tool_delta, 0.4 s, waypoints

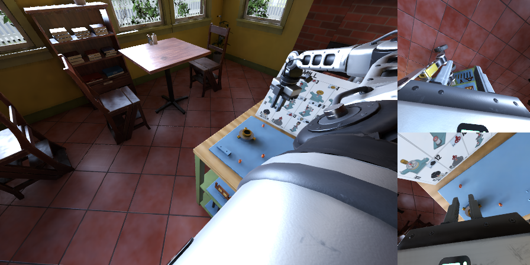R 359 411 547, 0 100 0, 37 0 -93, 23. L -392 339 -2, 0 100 -1, -21 1 98, 52. Base. Head -42 47. Camera 1342, 0 73 68, 100 0 0

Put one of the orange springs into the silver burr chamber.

R495485581 L500500500 B500500500
